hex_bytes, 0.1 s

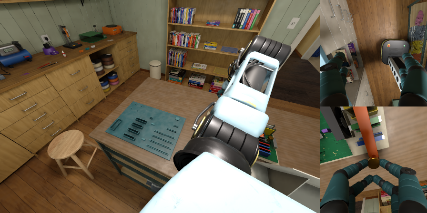R 409 501 587, 6 100 5, -76 1 65, 19, tips 18 -17 131, 19 18 131, -19 4 127, -19 -7 128. L -410 429 -232, 0 100 0, 58 0 82, 112, tips 19 66 131, 19 -66 131, -19 -66 131, -19 66 131. Base. Head -55 44. Camera 659, 0 70 72, 100 0 0

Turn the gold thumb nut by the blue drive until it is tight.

8027F9800804805892F3A7FF7B381A80085B82080082D8138007CC814800800800800800800000800800800800800800800800800800800800800800800800800
